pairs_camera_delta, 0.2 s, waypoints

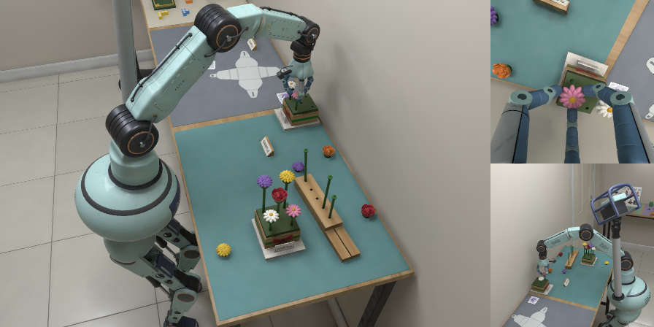R 192 -254 1553, 0 70 72, -7 -72 69, 37, tips 0 -27 146, 23 13 146, -23 13 146. Base. Camera 1944, -1 -69 -72

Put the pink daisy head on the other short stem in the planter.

position x=+0 y=+1 z=+1 grip=-15 thumb thumb_x=+0 thumb_y=+7 thumb_z=-3 index index_x=-10 index_y=-6 index_z=-4 middle middle_x=+10 middle_y=-6 middle_z=-4 | base forward=+0 left=+0 turn_left=+0.0
